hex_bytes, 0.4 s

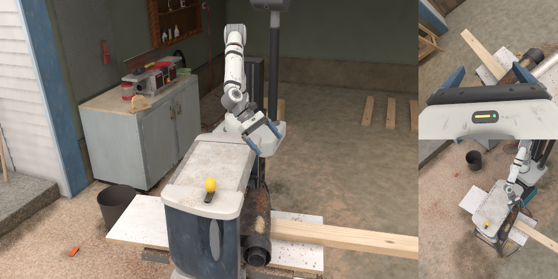R 195 660 1259, 59 68 -44, -73 22 -64, 110. Camera 1824, -2 45 89, 100 5 0

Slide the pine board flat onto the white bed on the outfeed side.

99F5E6BE99297A5561000
